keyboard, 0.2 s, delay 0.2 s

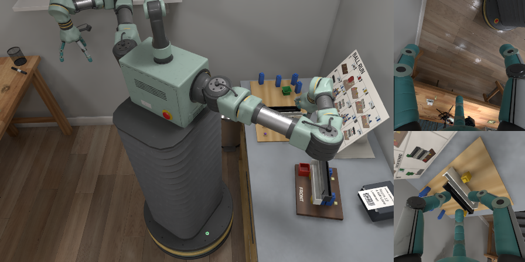R 399 1009 936, 3 91 42, -93 18 -31, 36, tips 0 -25 146, 23 13 146, -22 13 147. L -641 890 1268, 0 100 0, 81 0 -58, 142, tips 0 82 147, 71 -41 147, -71 -41 147. Base. Camera 1170, -5 77 64, 100 7 0

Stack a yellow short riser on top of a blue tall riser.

R> f23 s1
